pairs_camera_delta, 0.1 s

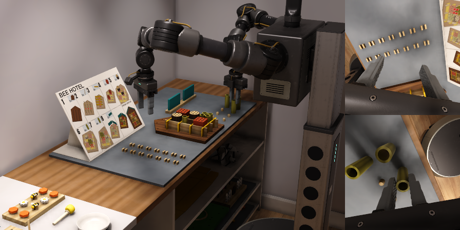R 305 -71 2526, -1 93 37, 73 26 -63, 23. L -107 -26 2045, 0 93 37, -53 -31 79, 68. Base. Camera 1681, 0 -93 -36

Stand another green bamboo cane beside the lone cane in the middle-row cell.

R: position x=+0 y=+0 z=+0 rotation rx=+0.0 ry=+0.2 rz=+0.1 grip=-6 | L: position x=+0 y=+0 z=+0 rotation rx=+0.1 ry=+0.0 rz=+0.0 | base forward=+0 left=+0 turn_left=+0.0
